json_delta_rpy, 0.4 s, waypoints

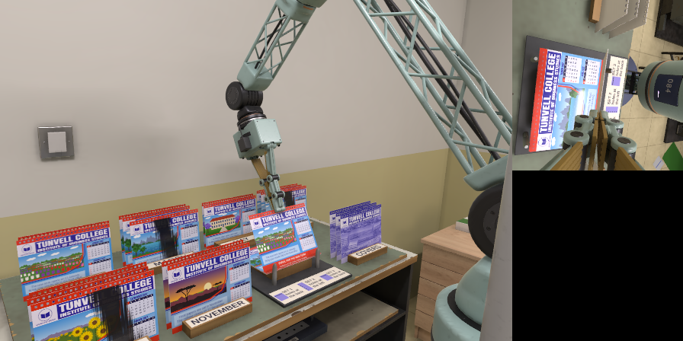R 596 49 198, -47 0 -88, -88 0 47, 0. Camera -147 731 498, 76 -62 -20, -63 -78 2

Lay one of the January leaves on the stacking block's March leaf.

{"arm": {"position": {"x": 0.2, "y": -0.1, "z": 0.2}, "rotation": {"roll": 0.2, "pitch": -0.3, "yaw": 0.3}, "grip": 0.13}}
